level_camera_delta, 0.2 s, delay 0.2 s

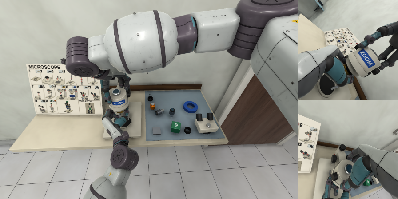R -147 378 449, 0 100 0, 48 0 88, 81, tips 22 4 154, 34 105 154, 9 105 155. L -149 485 450, 25 4 97, 97 1 -25, 22, tips 22 -29 153, 22 -86 155, 9 -56 79. Base. Head -3 43. Camera 1351, 0 68 73, 100 0 0

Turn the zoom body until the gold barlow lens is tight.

R500498498501501499485t503516501i498490499m499490499 L499499496500499500502t500502500i500499500m500501501 B500500500
